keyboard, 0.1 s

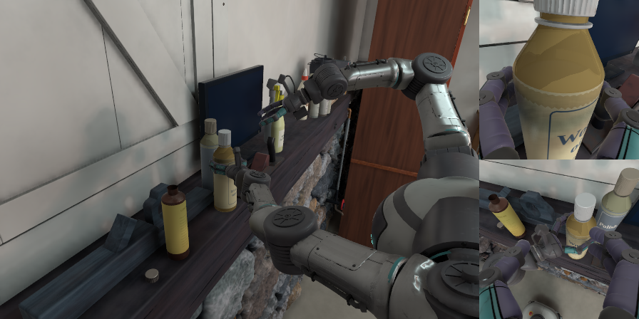R 58 230 730, -85 53 5, 6 0 100, 49, tips 0 -30 96, 8 30 96, -8 30 96. L -34 365 777, -43 5 90, 90 0 43, 65, tips 0 37 96, 8 -40 97, -8 -40 97. Camera 509, 0 42 91, 100 -1 0

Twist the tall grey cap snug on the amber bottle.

L> z10 thumb 0 -1 1
